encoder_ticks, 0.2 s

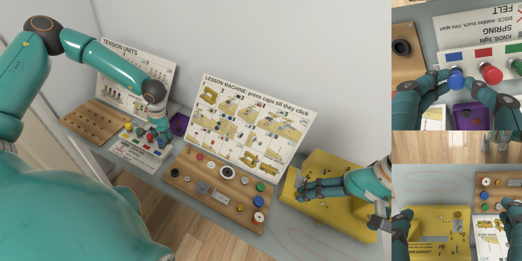R joints -53 104 91 105 -71 102 112, 355 -467 245, 0 0 -100, 0 100 0, 126, tips 0 -75 146, 12 74 147, -12 74 147. L joints 126 50 -104 111 -77 65 157, 435 68 72, 0 0 -100, 24 97 0, 19, tips 0 19 146, 12 -17 147, -12 -17 147. Torso joints 422. Base. Camera 78 -225 656, 61 25 -75, 44 -90 6
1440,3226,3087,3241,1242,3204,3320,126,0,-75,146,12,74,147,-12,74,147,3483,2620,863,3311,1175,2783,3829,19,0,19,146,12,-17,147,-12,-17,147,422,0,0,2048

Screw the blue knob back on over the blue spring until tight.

1437,3227,3084,3242,1241,3200,3320,126,0,-75,146,12,74,147,-12,74,147,3475,2621,867,3310,1170,2785,3664,2,0,4,140,12,-7,143,-12,-7,143,424,0,0,2048
